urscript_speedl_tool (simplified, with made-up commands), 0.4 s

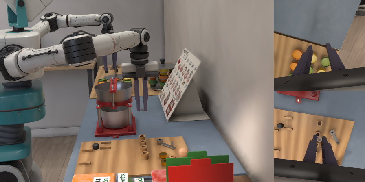R 0 417 1335, 0 100 0, 100 0 5, 14. L -160 393 1993, 1 100 0, -89 1 -45, 40. Base. Camera 571, -1 26 97, 100 4 0

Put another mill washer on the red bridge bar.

right: speedl(in_tool([0.159, -0.141, -0.131, 0.00, 0.00, 0.00]), a=5)
right: rq_move(255)
left: speedl(in_tool([0.000, 0.000, 0.000, 0.00, 0.00, 0.00]), a=5)
left: rq_move(175)
set_base([0.000, 0.000, 0.000])
